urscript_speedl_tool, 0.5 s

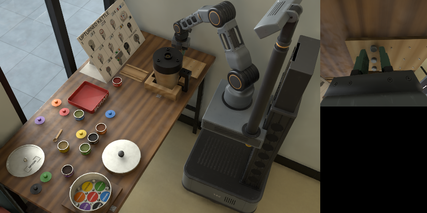R 120 1367 1497, 0 100 0, 94 0 -33, 28. Base. Camera 1420, 0 78 62, 100 0 0

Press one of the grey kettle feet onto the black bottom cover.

speedl(in_tool([0.001, 0.001, 0.040, 0.00, 0.00, 0.00]), a=5)
rq_move(179)
set_base([0.000, 0.000, 0.000])
